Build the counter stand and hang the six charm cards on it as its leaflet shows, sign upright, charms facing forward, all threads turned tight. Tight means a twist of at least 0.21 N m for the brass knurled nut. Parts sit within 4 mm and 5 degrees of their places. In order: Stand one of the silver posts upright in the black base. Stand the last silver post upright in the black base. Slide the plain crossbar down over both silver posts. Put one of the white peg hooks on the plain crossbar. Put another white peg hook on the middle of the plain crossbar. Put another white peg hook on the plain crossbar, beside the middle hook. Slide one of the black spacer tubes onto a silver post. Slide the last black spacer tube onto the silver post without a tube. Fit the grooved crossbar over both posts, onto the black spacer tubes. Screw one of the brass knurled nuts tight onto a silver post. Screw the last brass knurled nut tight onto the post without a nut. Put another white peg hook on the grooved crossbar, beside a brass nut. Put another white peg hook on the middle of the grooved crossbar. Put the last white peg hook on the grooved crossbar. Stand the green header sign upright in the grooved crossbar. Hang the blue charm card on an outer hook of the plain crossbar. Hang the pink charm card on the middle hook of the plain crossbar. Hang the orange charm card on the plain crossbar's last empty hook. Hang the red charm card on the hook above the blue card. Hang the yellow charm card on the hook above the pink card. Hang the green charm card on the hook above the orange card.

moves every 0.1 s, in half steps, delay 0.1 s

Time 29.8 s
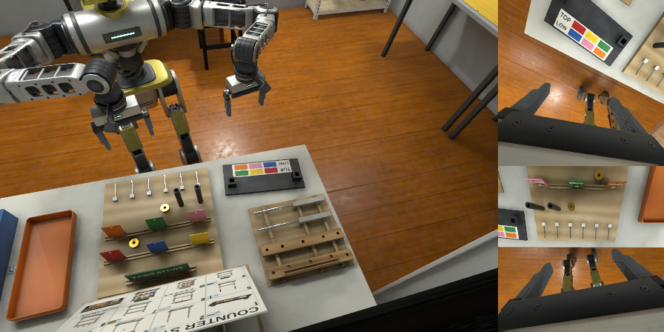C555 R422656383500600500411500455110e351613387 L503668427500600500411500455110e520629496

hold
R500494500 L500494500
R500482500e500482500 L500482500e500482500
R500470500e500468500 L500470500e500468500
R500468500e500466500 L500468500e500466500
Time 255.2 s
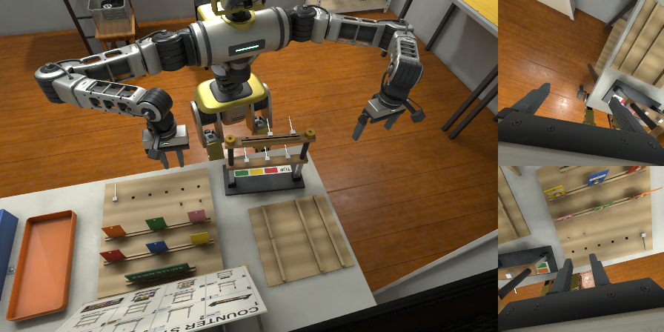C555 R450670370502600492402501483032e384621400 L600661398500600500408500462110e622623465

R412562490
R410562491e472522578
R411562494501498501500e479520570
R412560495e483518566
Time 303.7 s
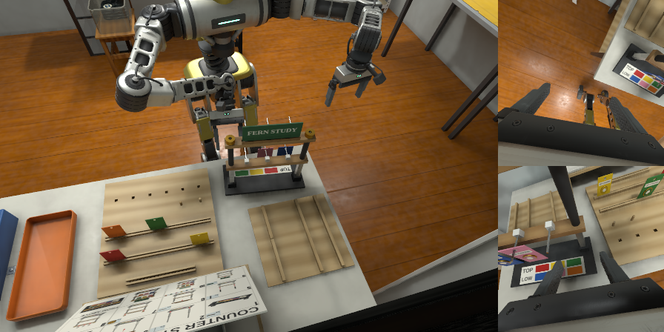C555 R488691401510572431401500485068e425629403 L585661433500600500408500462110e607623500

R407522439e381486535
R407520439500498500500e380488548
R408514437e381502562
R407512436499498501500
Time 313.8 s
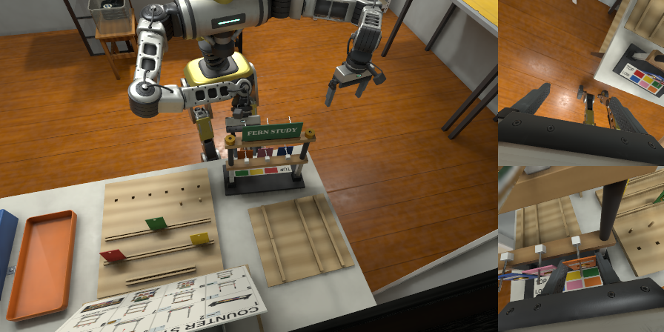C555 R504689394509573432401500487051e434635403 L585661433500600500408500462110e607623500

R500500500
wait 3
R500500500500500500510
R500500500500500500507
hold
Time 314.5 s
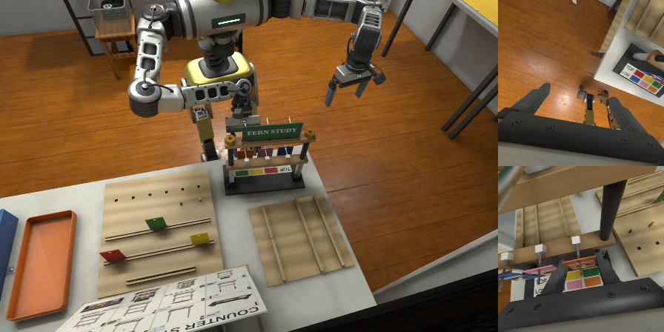C555 R504689394509573432401500487053e434635403 L585661433500600500408500462110e607622500

hold
hold
hold
R499490510
R497478521
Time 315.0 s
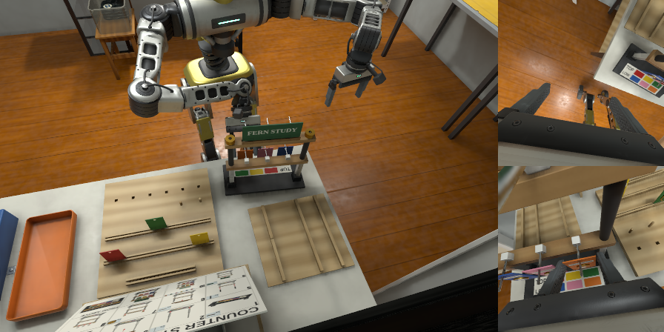C555 R504689394509573432401500487058e434635403 L585661433500600500408500462110e607622500

R494468527
R490462526501500501510
R474456520501498501500
R455456508503498500500
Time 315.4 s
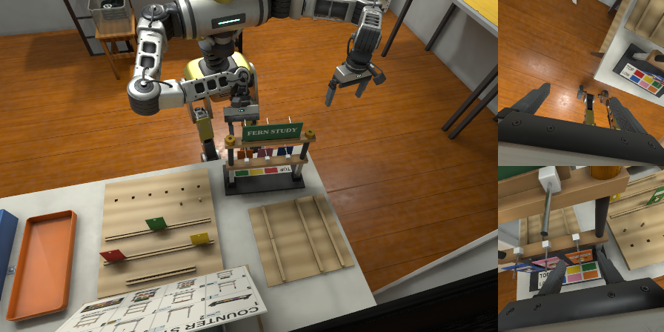C555 R502681400509573433401500487068e435633403 L585661433500600500408500462110e607622500

R434468486503498500500e418474501
R419484467504496501500e394476512
R410498450e375484524
R408508443504498501500e371490537
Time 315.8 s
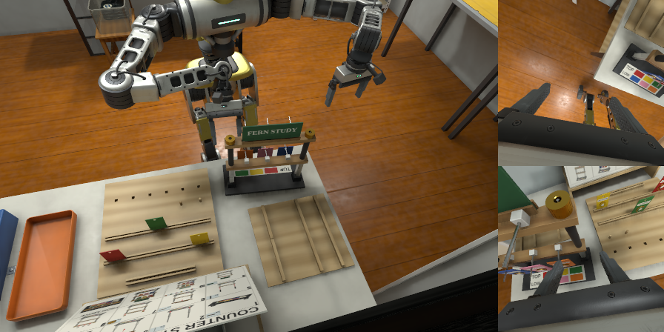C555 R487675396510575435401500484068e418628403 L585661433500600500408500462110e607623500

R409514436501498501500e380494548
R412516433501498501500e393496554
R413518432501498501500e406498558
R415518430e420498557
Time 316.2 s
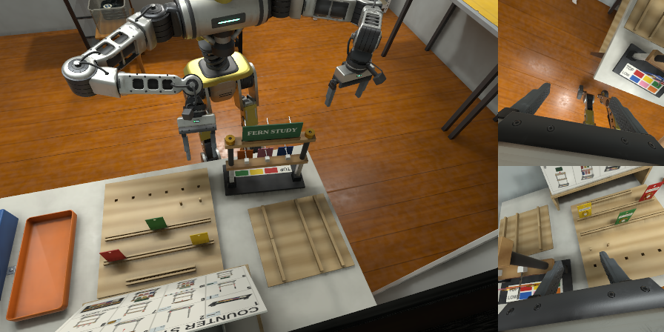C555 R468679382511576436401500483068e393626413 L585661433500600500408500462110e607622500

R416518429
R419518429503498500500
R419520429
R419518426
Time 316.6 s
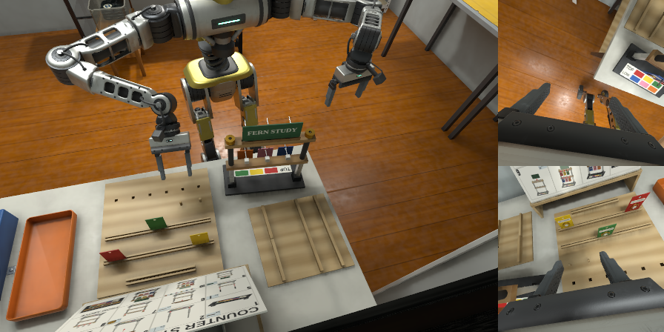C555 R450683367512577437402500481068e378626425 L585661433500600500408500462110e607623500

R419518426
R419518426501498501500
R420518424
R423518424
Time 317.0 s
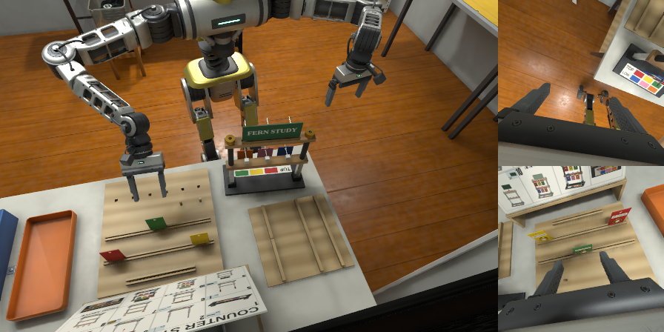C555 R432687350512578438402500480068e373626431 L585661433500600500408500462110e607623500

R424518423e509496487
R426520421
R429522421501498501500
R436526425
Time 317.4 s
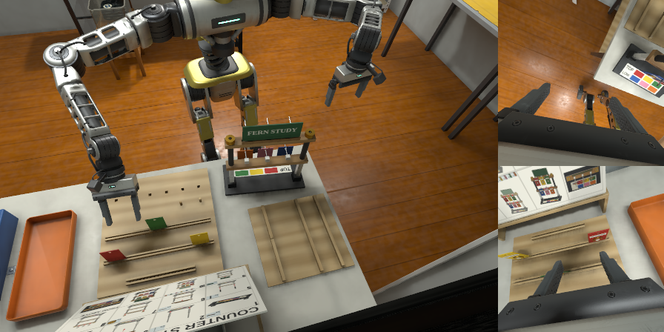C555 R416691334512578439402500480068e375626428 L585661433500600500408500462110e607622500

R458524440
R477522460
R491514481
hold
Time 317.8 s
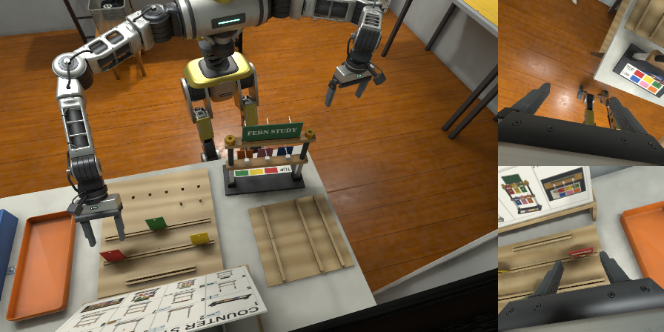C555 R408696322513578439402500480068e382629422 L585661433500600500408500462110e607622500

hold
hold
hold
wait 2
R503510494
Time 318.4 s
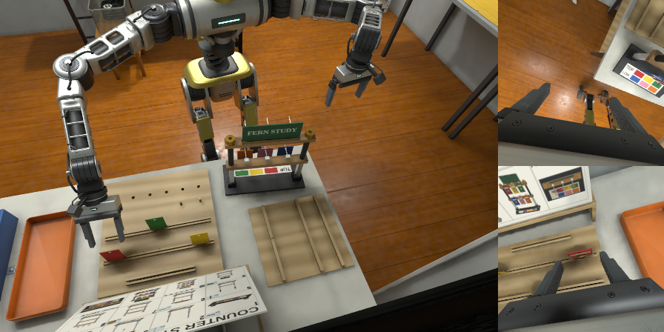C555 R408696322512578439402500480068e382630421 L585661433500600500408500462110e607622500

R505520486
R506528478
R506530476
R506526478
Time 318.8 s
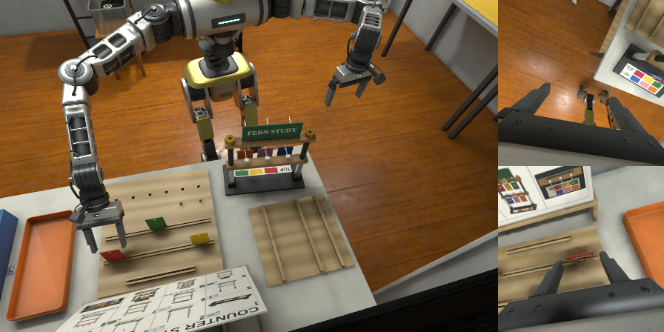C555 R408700319512579439402500480068e386632419 L585661433500600500408500462110e607622500

R505522483
R502512491
hold
hold
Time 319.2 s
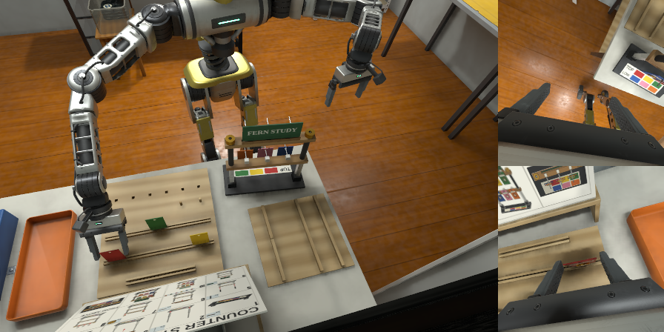C555 R409704316512578439402500479068e391635416 L585661433500600500408500462110e607622500

hold
R500500500500500500479
hold
hold
hold
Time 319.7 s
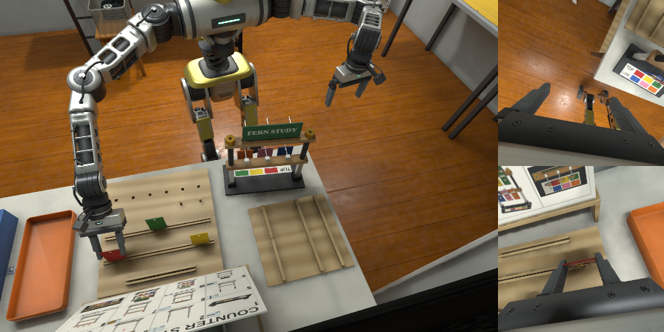C555 R409704316512578439402499479051e391635416 L585661433500600500408500462110e607622500

hold
R500500500501500499494
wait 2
R500486500
R500470500
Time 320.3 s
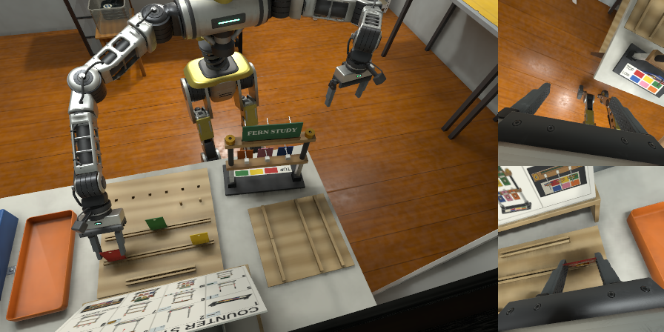C555 R409704316513579440402500480051e391635416 L585661433500600500408500462110e607622500

R504450504e483470506
R513438509e478462512
R529430524
R549430542501502501500
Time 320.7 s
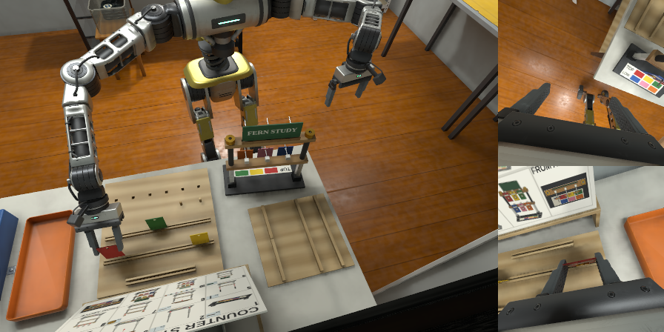C555 R411694317513579439402500480051e388630417 L585661433500600500408500462110e607623500

R562438557
R568448565
R570458572501500499500
R571464576
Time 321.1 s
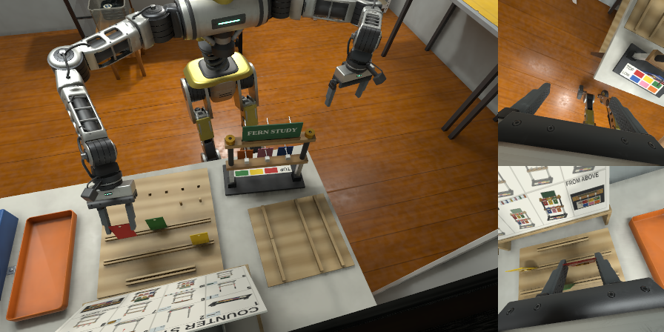C555 R423681328512579440402499481051e381624422 L585661433500600500408500462110e607623500

R573472580503502500500
R572478582e496490504
R572480582e500490500
R570484583e504492496
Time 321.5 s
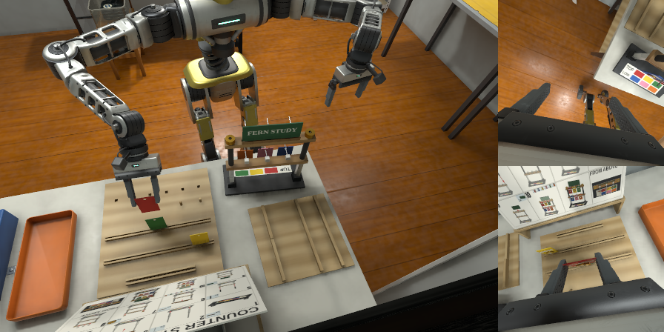C555 R438674345511579440402500482051e378622425 L585661433500600500408500462110e607623500

R570488586503502500500e511492488
R570488586e520488481
R569492585
R569494585
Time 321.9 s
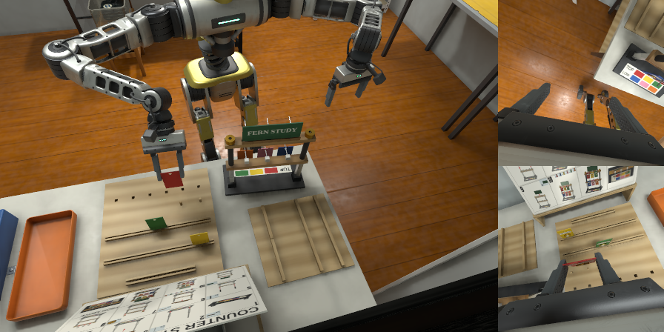C555 R453671363510580441402500483051e381620423 L585661433500600500408500462110e607623500

R572492585503502500500
R572494585
R574494582
R577494579503502500500e593484452
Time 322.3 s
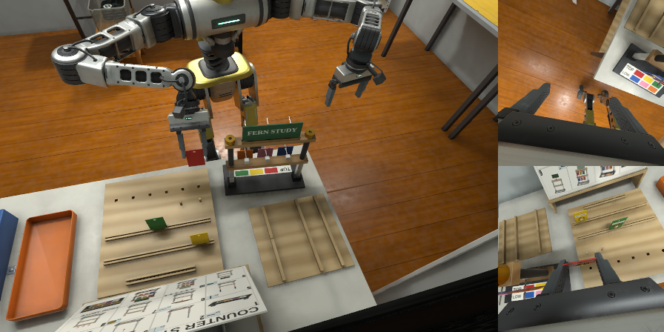C555 R468669382510580441401500484051e391618415 L585661433500600500408500462110e607623500

R581494574e607484454
R584492571e616482462
R589492565
R593490558500502500500
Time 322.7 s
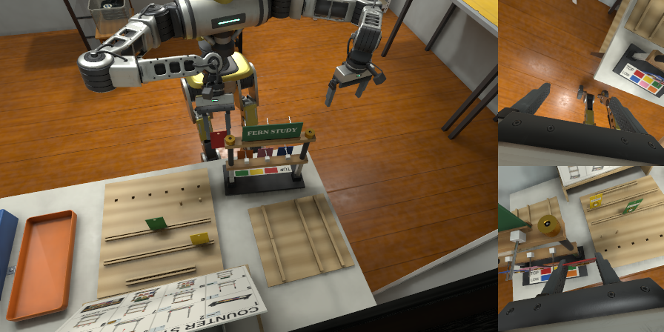C555 R485668398509581442401500485051e413615405 L585661433500600500408500462110e607622500

R596488552503502500500
R600486545503502500500
R602486537e611488515
R605484528e607472528
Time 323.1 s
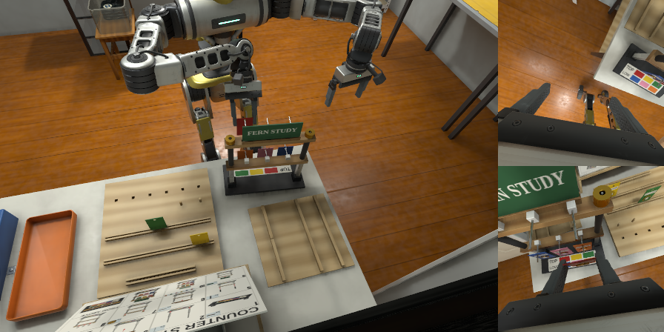C555 R506665409508582443401500486051e440614403 L585661433500600500408500462110e607623500

R606482518501500499500e598466535
R601482511501502499500e584476536
R577486502
R551490495
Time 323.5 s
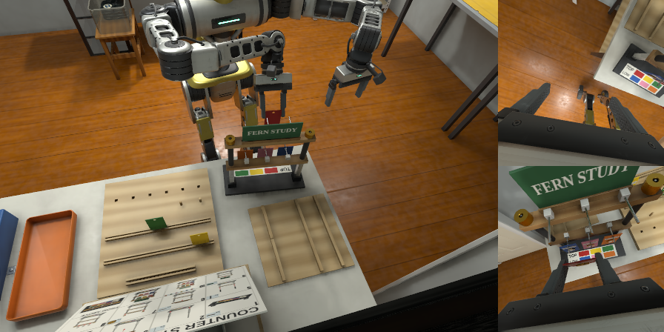C555 R528662414507582443401500488051e462609410 L585661433500600500408500462110e607623500

R524494495
R508498497
R501500499500500500500
hold
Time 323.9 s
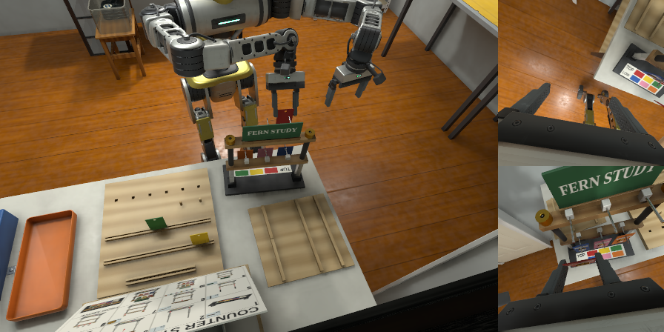C555 R535660413507582443401500488051e467609413 L585661433500600500408500462110e607623500

hold
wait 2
R501494493
R505488486
R506488478
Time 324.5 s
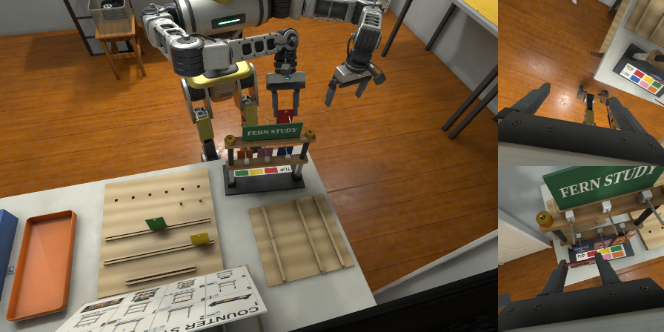C555 R535660412507582443401500488051e467608413 L585661433500600500408500462110e607623500

R506492476
R505496474
R503502473
R502504472
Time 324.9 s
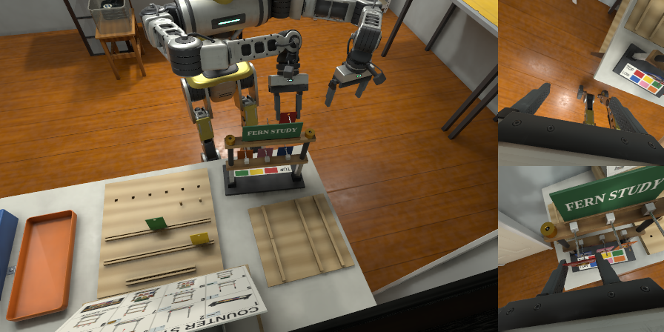C555 R536658407507582443401500488051e466608412 L585661433500600500408500462110e607623500

R503504473
R505504474
R503504479
R501506487
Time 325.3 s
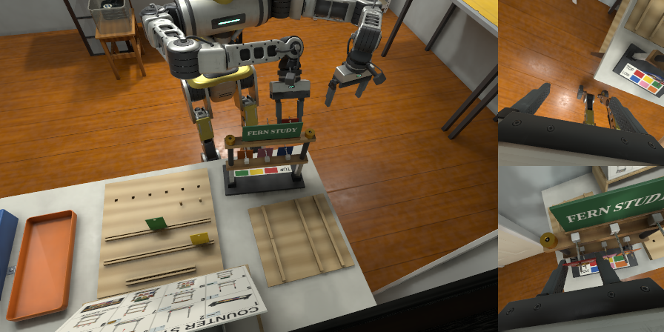C555 R537659401507582443401500488051e465609411 L585661433500600500408500462110e607623500

R501508496
hold
hold
hold
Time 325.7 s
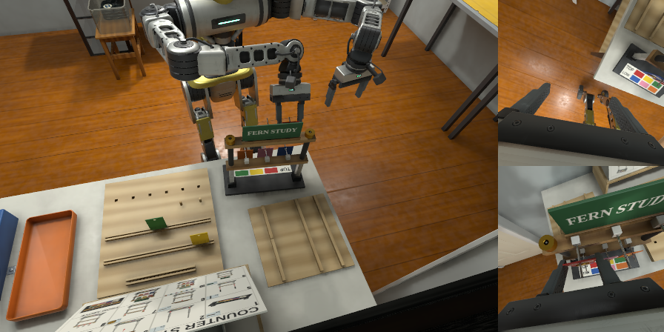C555 R537660400507582443401500488051e464610411 L585661433500600500408500462110e607623500

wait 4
R500500500500500500510
R500500500500500500507
hold
hold
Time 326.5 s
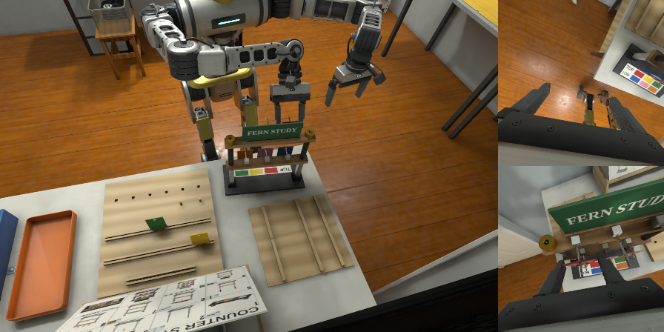C555 R537660400507582443401500488058e465610411 L585661433500600500408500462110e607623500

hold
hold
R499488507
R498474517e499480504
R497464524e502474507
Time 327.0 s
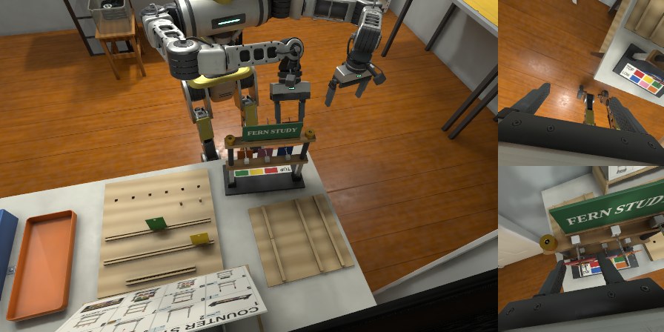C555 R537659401507582443401500488058e465610411 L585661433500600500408500462110e607623500

R494456522e497472506
R485442502
R474428481500498500510
R457426458
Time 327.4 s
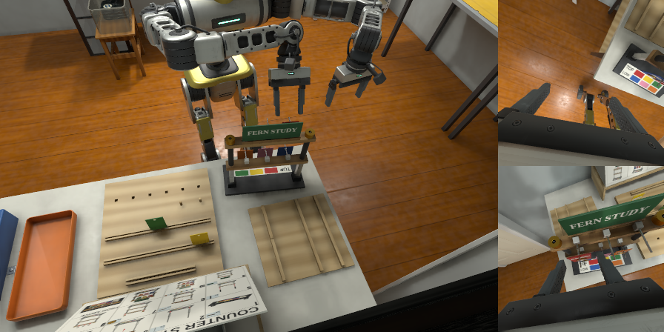C555 R535648403507582443401500488058e463604412 L585661433500600500408500462110e607622500

R446432440497498500500
R436448428497498500500
R429468424e416490482
R422488423500498500500
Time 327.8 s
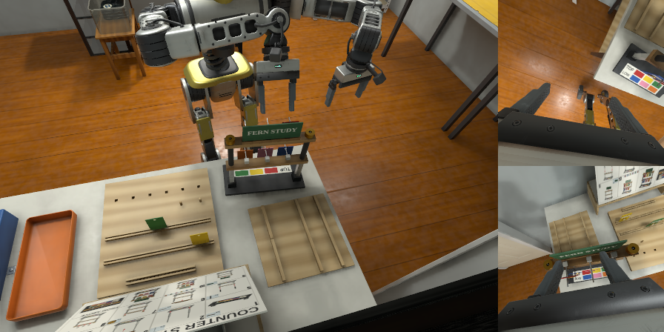C555 R523635390508581442401500486068e450599409 L585661433500600500408500462110e607622500

R420506424497498500500
R420524427497498500500
R422538431
R425550437500498500500e421532498
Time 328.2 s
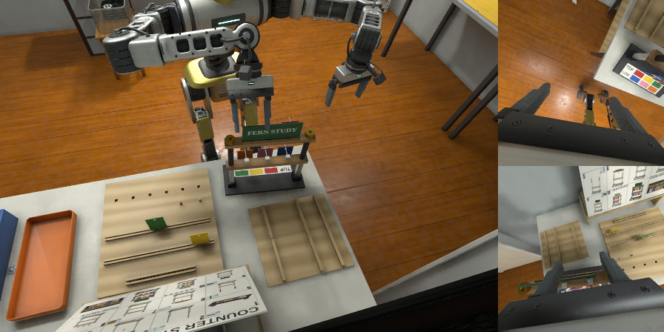C555 R506637374510581442401500484068e431602405 L585661433500600500408500462110e607622500

R428558439497498500500
R431566442497498500500
R435574446
R440578447500498500500
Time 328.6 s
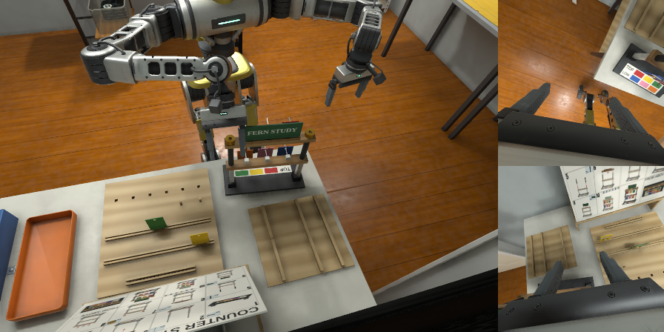C555 R490650361510580441402500483068e415610405 L585661433500600500408500462110e607623500

R444580449499498499500
R447584451e461536510
R451588453497498500500e469530510
R457590452
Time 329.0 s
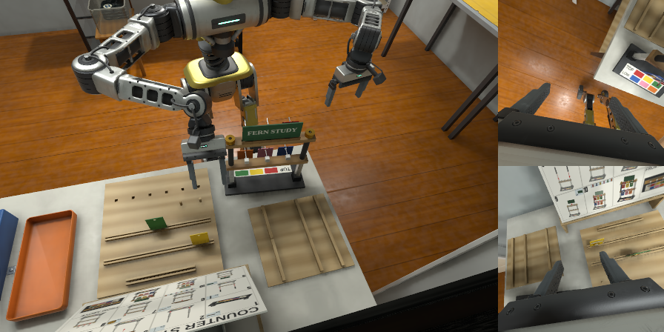C555 R478668351512579440402500481068e405619407 L585661433500600500408500462110e607623500

R461592451
R467590450500498500500
R472586453
R484568461499498499500
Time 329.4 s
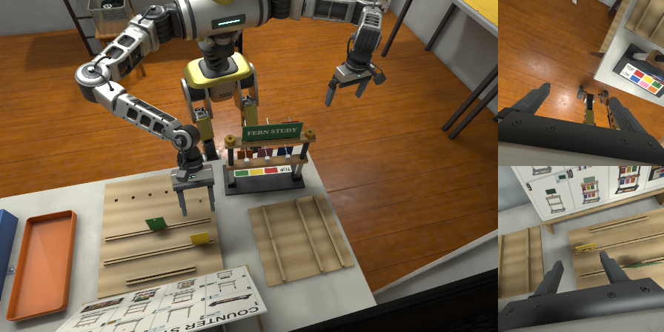C555 R470688340512579440402500480068e402627408 L585661433500600500408500462110e607623500

R493546472
R499520486
hold
hold
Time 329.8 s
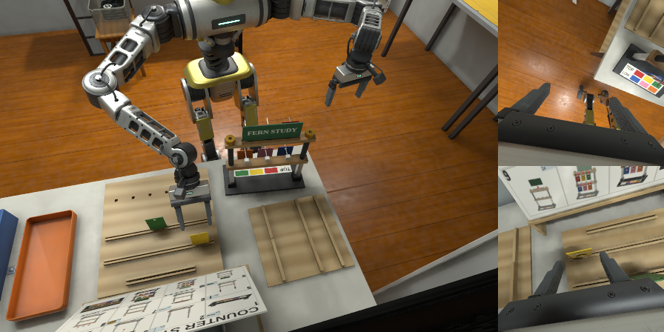C555 R469696335513579440402500479068e405632408 L585661433500600500408500462110e607623500

R501500501
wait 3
R501508493
R504518487e515504495
R506528478e527506492
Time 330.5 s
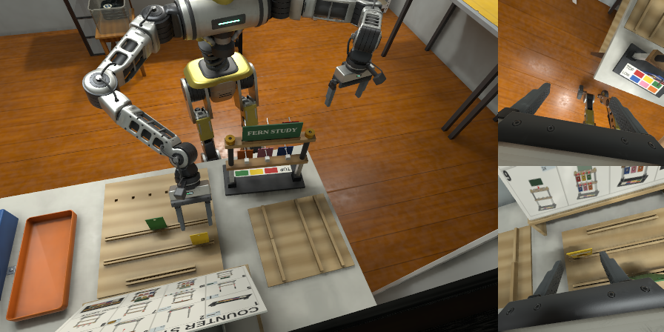C555 R469697334513579440402500479068e405632407 L585661433500600500408500462110e607623500

R506530476499500501500
R505528480
R504522484
R502510491
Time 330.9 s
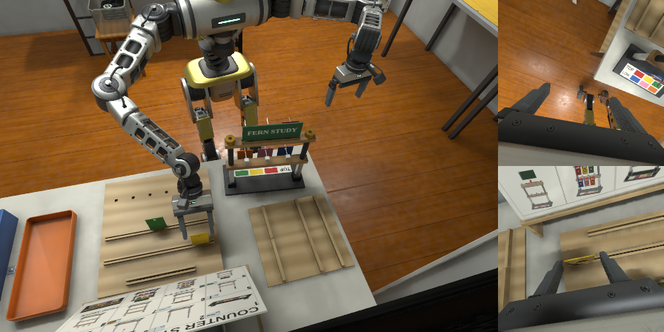C555 R470703330512579439402499479068e411634406 L585661433500600500408500462110e607622500

hold
R500500500
R500500500499500499479
hold
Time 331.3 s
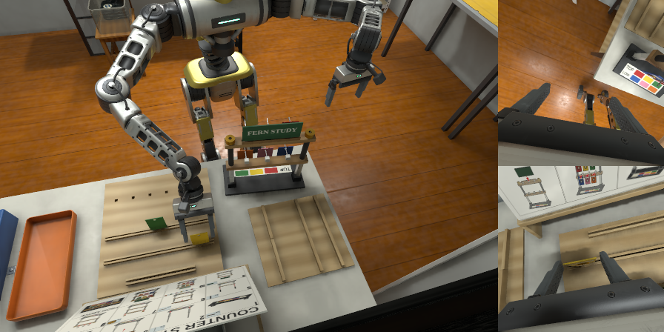C555 R470704329513579439402500479068e412635406 L585661433500600500408500462110e607622500

hold
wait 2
R499500499500500500494
hold
R500500500
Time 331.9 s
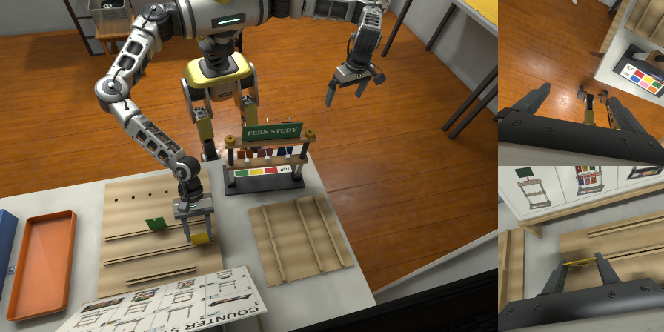C555 R470704329513578439402500479051e412636406 L585661433500600500408500462110e607622500

hold
R500492500
R500478500
R499466507
R500462521
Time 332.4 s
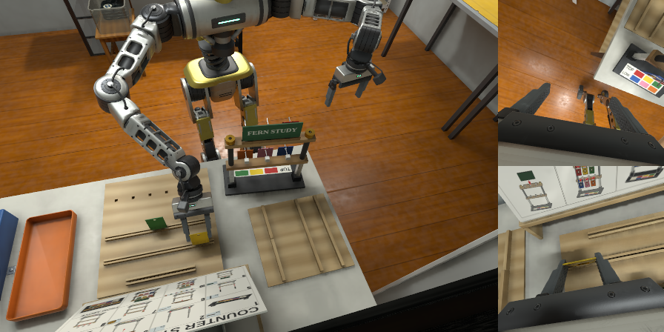C555 R470702329513578439402500479051e411635406 L585661433500600500408500462110e607622500

R496454543501502501500
R496448570
R495444588503504500500e453470516
R497446598e453470519
